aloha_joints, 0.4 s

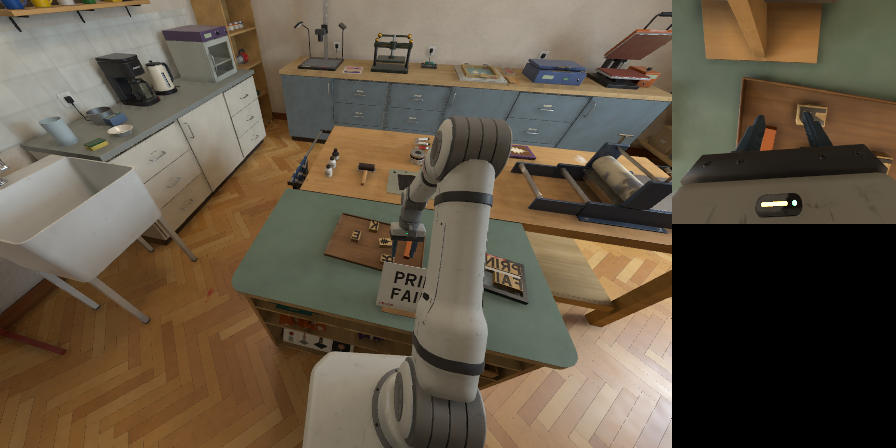R joints 7 42 106 -2 46 -3, 529 -61 70, -24 0 -97, 3 100 -1, 54. Torso joints 537. Base. Camera 4 155 769, 69 4 -73, 6 -100 0
[0.116, 0.734, 1.842, -0.042, 0.806, -0.057, 0.49, 0.537, 0.000, 0.000, 0.000]

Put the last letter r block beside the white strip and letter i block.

[0.051, 0.767, 1.801, 0.044, 0.848, 0.105, 0.49, 0.538, 0.000, 0.000, 0.000]
